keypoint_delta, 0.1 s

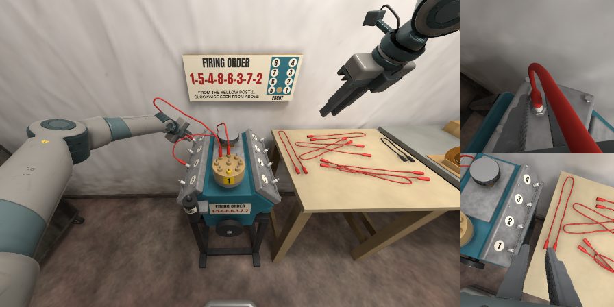R 298 206 439, -10 88 46, 98 0 21, 25. L -242 534 780, 21 74 64, 60 -61 51, 25. Base. Head 0 40. Camera 574, 0 65 76, 100 0 0

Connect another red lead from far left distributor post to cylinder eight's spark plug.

R500500500 L500500499498500502498500502 B500500500 E500500
